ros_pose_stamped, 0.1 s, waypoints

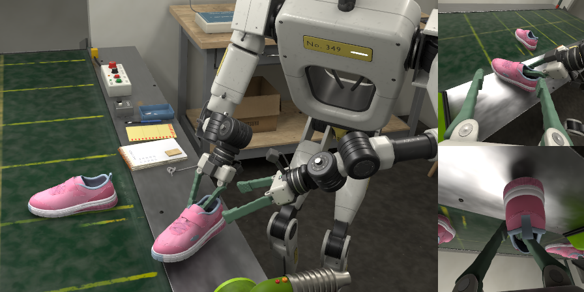R 624 -215 88, 50 -21 -84, 22 97 -11, 5. L 683 -67 212, 14 -83 -55, -99 -17 0, 124. Camera 1743 372 1011, -79 -37 -49, -45 89 5
right_pose: {position: {x: 0.6244, y: -0.2153, z: 0.0882}, orientation: {x: 0.093, y: 0.954, z: -0.084, w: 0.273}}
right_gripper: {position: 0.0052}
left_pose: {position: {x: 0.6829, y: -0.0670, z: 0.2125}, orientation: {x: 0.672, y: -0.566, z: 0.365, w: 0.307}}
left_gripper: {position: 0.1240}

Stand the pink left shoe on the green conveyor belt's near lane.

right_pose: {position: {x: 0.6306, y: -0.2378, z: 0.1091}, orientation: {x: 0.085, y: 0.954, z: -0.085, w: 0.276}}
right_gripper: {position: 0.0002}
left_pose: {position: {x: 0.6828, y: -0.0668, z: 0.2125}, orientation: {x: 0.671, y: -0.568, z: 0.365, w: 0.306}}
